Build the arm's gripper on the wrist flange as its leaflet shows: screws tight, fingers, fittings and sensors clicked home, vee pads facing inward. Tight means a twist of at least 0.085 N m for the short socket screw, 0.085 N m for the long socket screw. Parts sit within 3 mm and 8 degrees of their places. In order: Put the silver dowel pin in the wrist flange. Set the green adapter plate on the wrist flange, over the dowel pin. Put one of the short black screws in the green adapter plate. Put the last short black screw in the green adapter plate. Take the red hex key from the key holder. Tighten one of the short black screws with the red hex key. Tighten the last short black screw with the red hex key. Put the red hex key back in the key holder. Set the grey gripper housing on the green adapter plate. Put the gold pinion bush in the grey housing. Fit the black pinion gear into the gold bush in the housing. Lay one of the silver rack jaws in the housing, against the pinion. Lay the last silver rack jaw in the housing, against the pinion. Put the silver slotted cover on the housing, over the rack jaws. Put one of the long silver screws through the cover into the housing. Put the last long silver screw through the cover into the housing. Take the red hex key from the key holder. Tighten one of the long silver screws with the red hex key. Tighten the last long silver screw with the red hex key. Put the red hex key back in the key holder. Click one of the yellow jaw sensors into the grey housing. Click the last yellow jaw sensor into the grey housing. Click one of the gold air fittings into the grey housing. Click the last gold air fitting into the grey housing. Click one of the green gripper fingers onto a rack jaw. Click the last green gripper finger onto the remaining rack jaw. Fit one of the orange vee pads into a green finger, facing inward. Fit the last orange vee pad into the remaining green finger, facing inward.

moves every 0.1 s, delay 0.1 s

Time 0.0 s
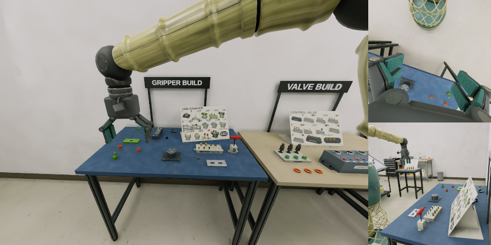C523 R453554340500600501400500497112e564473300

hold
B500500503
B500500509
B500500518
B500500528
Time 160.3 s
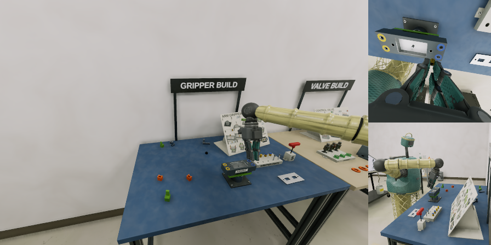C523 R580601376506591460599499513010e653543307

R471513497500492501500
R485512498500496501500
R495508500
R499504500
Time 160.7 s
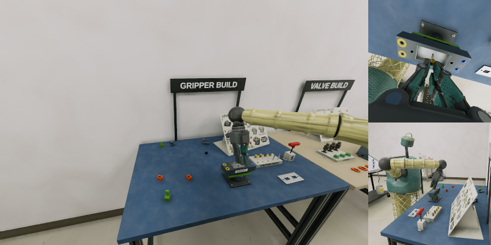C523 R572605376509591460598499521010e650543312

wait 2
R499500500
hold
R500500500
hold
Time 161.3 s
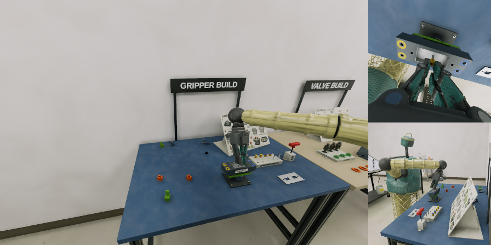C523 R572606376508591460598500520010e649543312

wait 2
R500501499
R500503498
R500505498
R500505499
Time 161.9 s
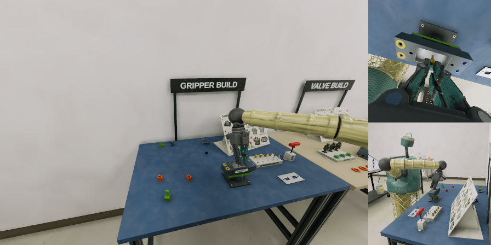C523 R572607375508591461598500520010e650544312

R500504500
R499503500
R500503499
hold
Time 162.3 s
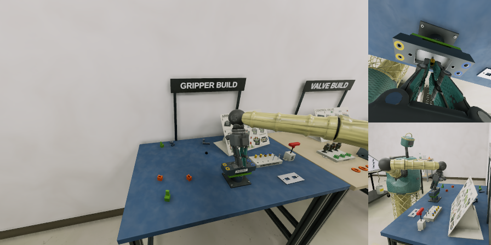C523 R572609375508592461598500520010e650544312

hold
hold
R500503500
R500506500
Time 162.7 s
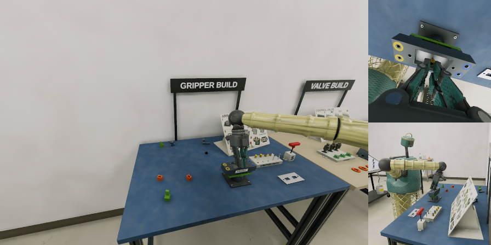C523 R572609375508592461598500520010e650544312

R500505499
hold
hold
R500500499499500500512
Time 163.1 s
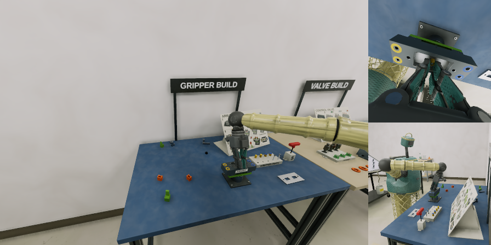C523 R572611375508592461598500520010e650545312

hold
hold
hold
R499500500
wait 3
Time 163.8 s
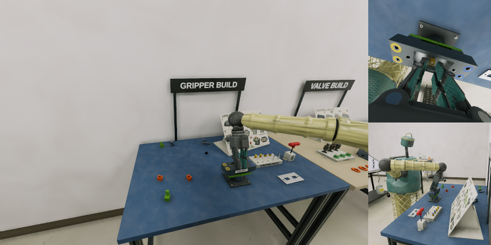C523 R572611375508591460598500520022e650545312

R496487504e497497502
R491475511501501500534e491493507
R479477526501504500500
R468486541500506500500
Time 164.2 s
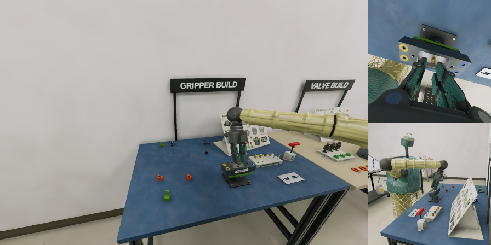C523 R569604379507592460598500519029e648543314

R462495549499507500500
R461503550500508500500e455499539
R462509549501508500500e454504538
R463515548501508499500e454509536
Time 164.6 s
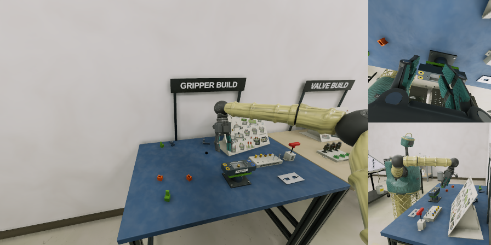C523 R553602400503591459600500508056e630540329

R466524543501507500500e459515532
R471533536501505500500e465519527
R482533522501503500500
R492529510
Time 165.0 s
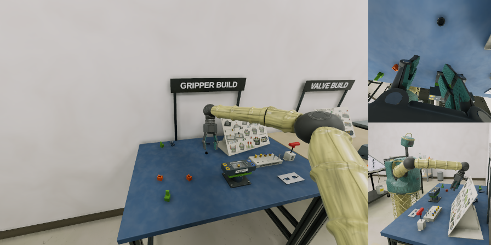C523 R539615418499591458600500498056e609547346

R498519502
R500510500
R500505499
hold
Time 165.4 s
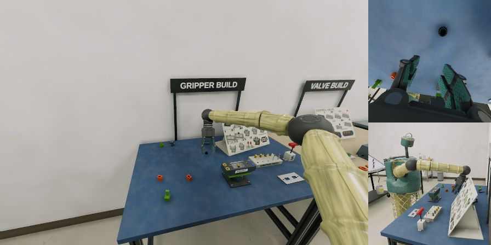C523 R538621419499591459600500498056e609550347

hold
R501499500
hold
hold
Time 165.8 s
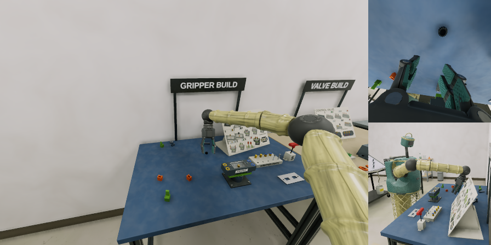C523 R539621419499591459600500498056e609550347

hold
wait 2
R500506509500501500479
R501512518
R501516524
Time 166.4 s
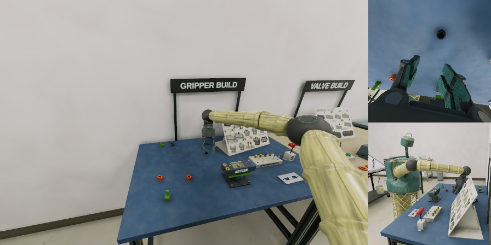C523 R539624423499591459600500497038e606552349

R501516525501500499500
R501515519e486515510
R500514513
R500511507
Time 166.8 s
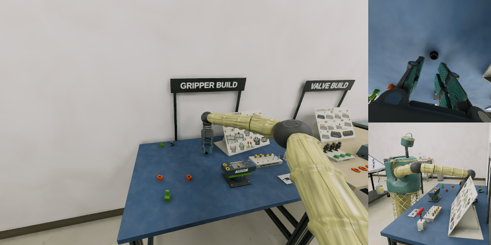C523 R539631432499591459600500497035e599558353

R499506502
hold
hold
R500500500
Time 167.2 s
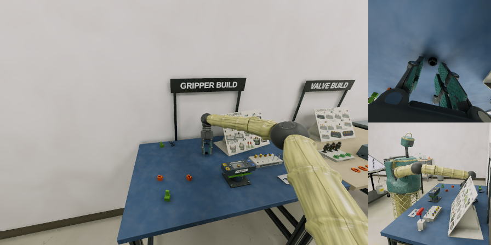C523 R539632432499591459600499497035e599558353

R500500500500500500465
hold
R500500500
hold
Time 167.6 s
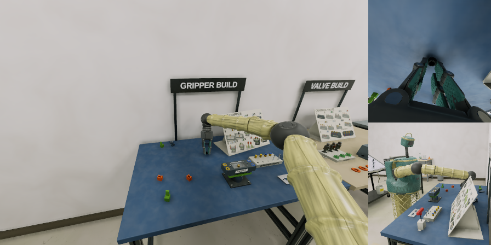C523 R539632432499591459600500497019e599559353

hold
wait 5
R500485499
R501469497
R506452489500499500500
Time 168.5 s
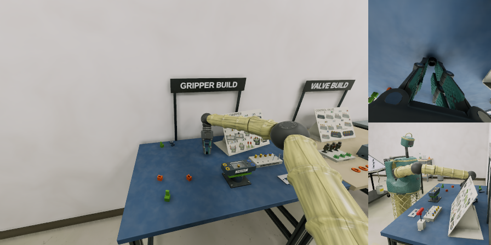C523 R540628432499591459600500497018e599555352

R511446479500497500500e522472482
R518451467500496501500e534473476
R525461457499495500500e543477470
R530473450499494500500e548484467
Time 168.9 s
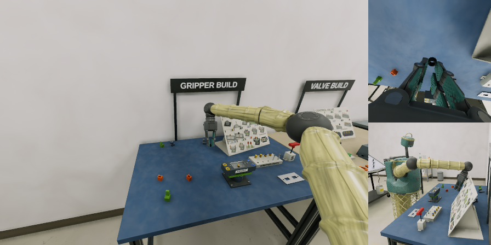C523 R546607421501592461600500502018e614543342

R531483446498493500500
R532491443498493500500
R532495443499494500500e548499461
R532498444499494500500e546504461
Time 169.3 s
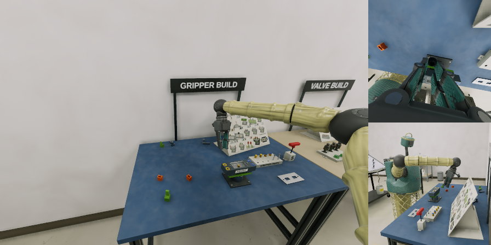C523 R559601397505592461599499512018e635539325

R530502449498494500500e540506463
R522508461498496500500e530508472
R514512474499497500500
R507511488
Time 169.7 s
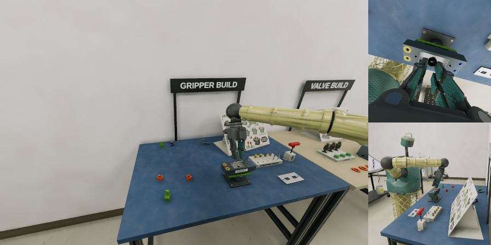C523 R571603377508592461598500519018e649542312

R502509496
hold
hold
hold
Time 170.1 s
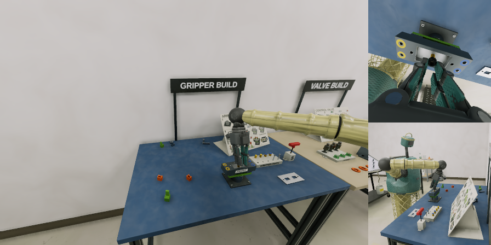C523 R572606375508592461598500520018e650543312

hold
R499500500
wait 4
R499501500
R498503500499500500500
R499504500
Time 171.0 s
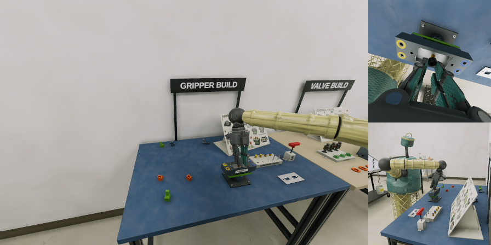C523 R572607375508591460598500520018e650543312

R500504500
R500504499
R500504499
hold
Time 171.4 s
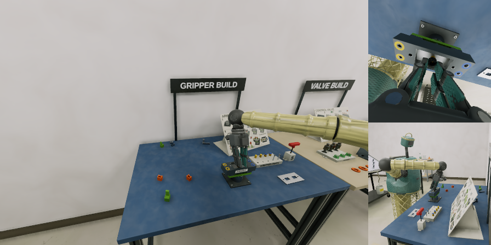C523 R572609375508591460598500520018e650544312

hold
hold
hold
R499503500
R499507500
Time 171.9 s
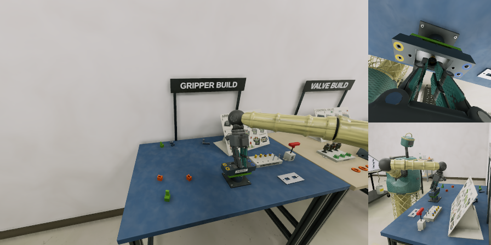C523 R572609375508591460598500520018e650544312

hold
hold
R500501500500500500511
hold
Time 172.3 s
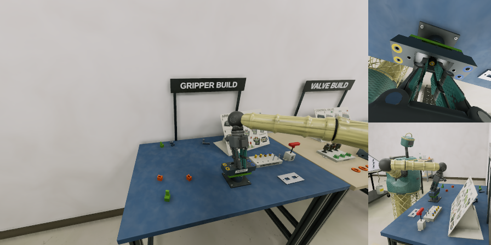C523 R572611375508591460598500520018e650545313

R499501500
hold
R500500499
hold
R499500500
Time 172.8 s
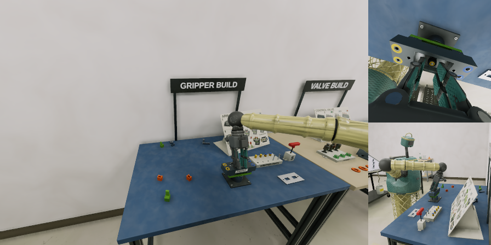C523 R572611375508591460598500520030e650545313

hold
R500500500
R500498500
R498488504501502500500
R494476510502505500532e495493502
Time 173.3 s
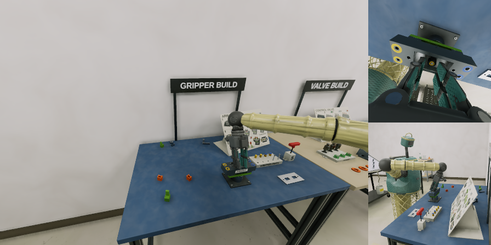C523 R572609376508591460598500519030e649544312

R489469525503514500500e489490507
R484471540505523500500e482486513
R481475550506528499500e477485517
R479479553507530499500e475487519
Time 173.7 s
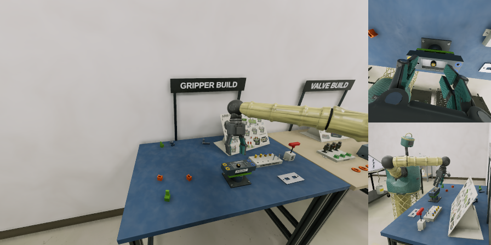C523 R565596392497594465599499488062e642538318

R479481554507530498500e473487519
R479482555507530497500e470486519
R478484555507531496500e467487520
R478484556507531496500e463487521
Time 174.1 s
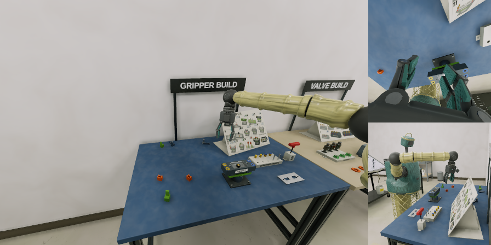C523 R557589413488596477587499450062e632534325

R478484556507530495500e459487522
R478484555507531494500e455488523
R478485555506531493500e449490524
R479488555505531493500e443495526
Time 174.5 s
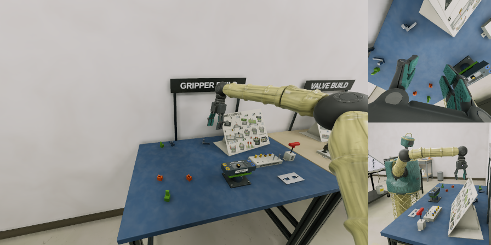C523 R547581441488599492550499413062e607528338

R479495556504531493500e436503528
R480505555503531493500e432513530
R482523548503527493500e439523529
R486540539502522494500e451532525
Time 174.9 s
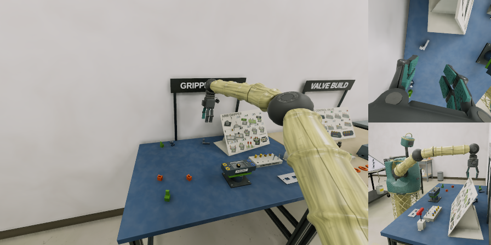C523 R540581461494600498511498401062e585530348

R490552525502514496500e473532518
R495558513502507497500e493526511
R498557505501503498500e504523506
R500553501
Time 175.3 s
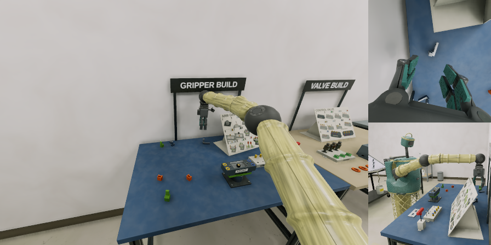C523 R536606471500600499492499400062e572546357

R500543500
R500529499
R500516499
R501508499
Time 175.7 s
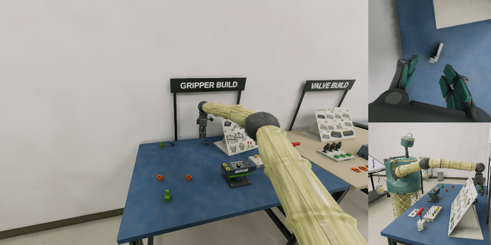C523 R536621471500600500492500400062e574551358

hold
R501501500
hold
hold
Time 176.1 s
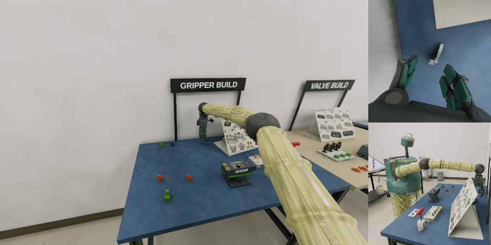C523 R536622471500600500492500400062e574551358

hold
hold
R499499500
hold
hold
R499500500
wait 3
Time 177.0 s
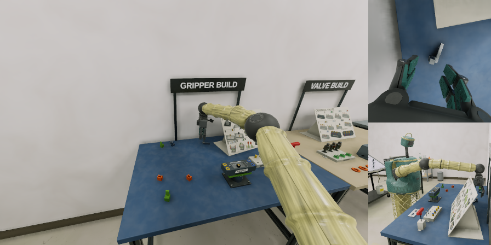C523 R536622471500600500492500400062e574552358

hold
R500499499
R501499499
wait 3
R500511499500501500468
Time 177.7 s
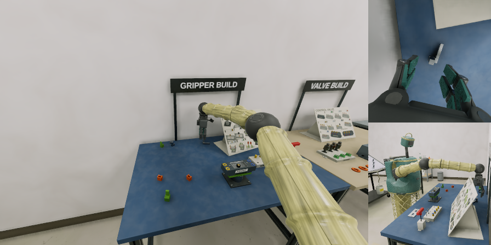C523 R536621471500600500492500400062e574551358

R500522498
R500521499
R499511500
R499503500
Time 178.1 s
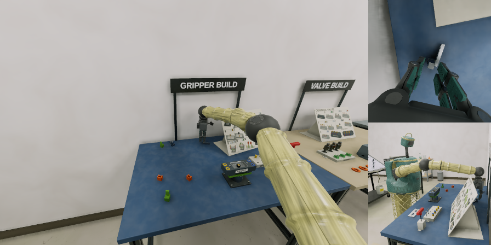C523 R536629471500600500491500400029e575554358

R500500499
hold
R499500500500500500470
hold
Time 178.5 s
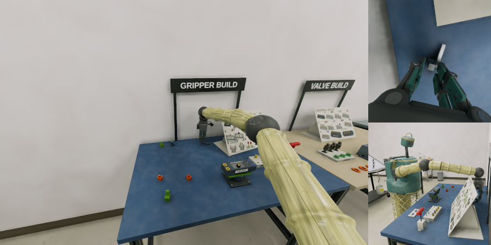C523 R536630471500600500491500400030e575554358

R500499500
hold
R500499500
hold
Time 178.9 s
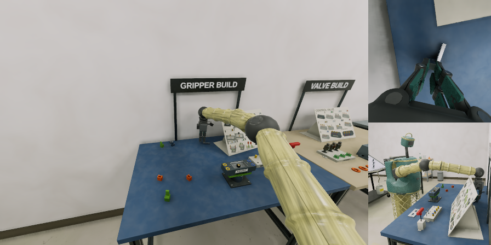C523 R536630471500600500491500400013e575554359

R499499499
hold
R500499500
R500497500
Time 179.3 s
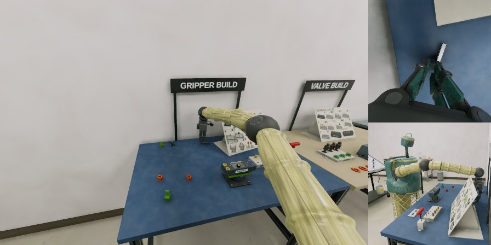C523 R536630471500600500491500400013e575554359

R500486500
R499471500e500491497
R498454500
R500444499
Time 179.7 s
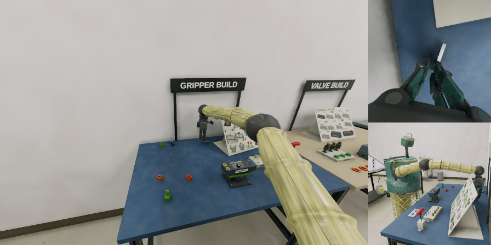C523 R536621471500600500491500400013e574550357

R500440499
R501439499500501500500
R502440496500504500500
R504442491500508499500e498477491
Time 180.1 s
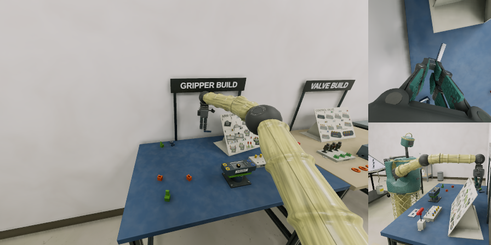C523 R536595470499600500490500401013e570539355

R509447480500518499500
R515457468500528500500
R521473459499536500500
R524488455499540501500
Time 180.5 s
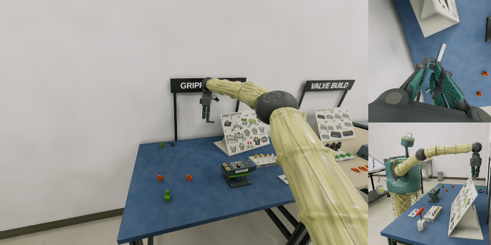C523 R541574460501600501458501409013e583522344

R524502454499542501500e549468464
R525509451499545500500e546472463
R526514449499546500500e540474461
R527516447499546500500e536474459
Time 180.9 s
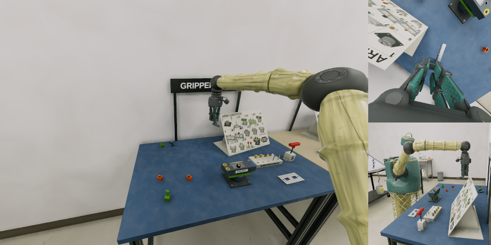C523 R551575442500600501416501446013e599512331

R527516447499547500500e531474458
R527516447499548501500e526475458
R526517448498547501500e520476458
R526517448498546500500e515476458
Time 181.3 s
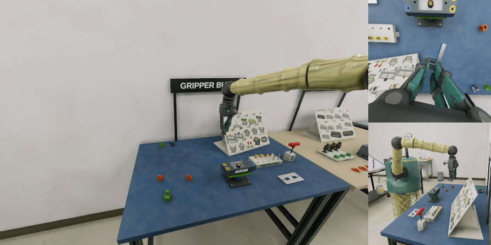C523 R563582419500600501401500515013e613500312

R526518448499547499500e511476458
R526519447499547499500
R525520450499544500500
R522521455499540500500e498480467
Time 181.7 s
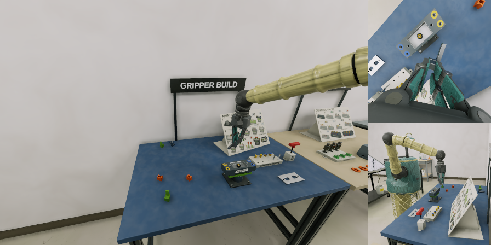C523 R575591394500600501441499581013e618486289

R517521465499532500500e497486478
R511520479499519500500e496493491
R505516490499509500500e496498500
R501510497e498500502
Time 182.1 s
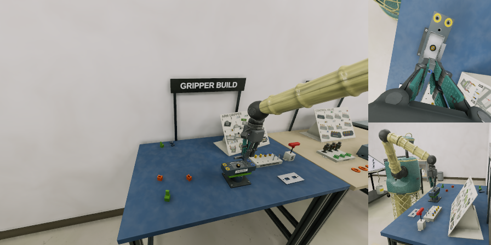C523 R582601381500600500478500598013e617482284

R499504499e500501502
Re500500501
hold
R499499501
